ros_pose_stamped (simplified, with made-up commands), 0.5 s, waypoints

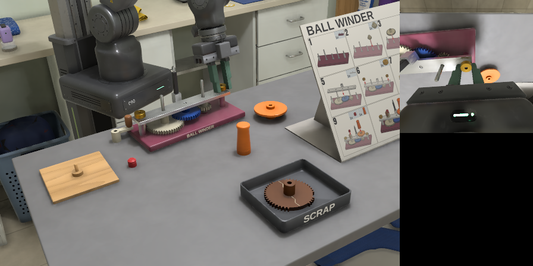R 509 -43 78, 21 -6 -97, 29 96 0, 24. Camera 1176 -895 543, -58 65 -48, 77 63 -7
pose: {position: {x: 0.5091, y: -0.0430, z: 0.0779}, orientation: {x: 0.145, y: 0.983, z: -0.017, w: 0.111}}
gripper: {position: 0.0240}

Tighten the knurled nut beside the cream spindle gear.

pose: {position: {x: 0.5073, y: -0.0455, z: 0.0774}, orientation: {x: 0.585, y: 0.803, z: -0.066, w: 0.089}}
gripper: {position: 0.0000}
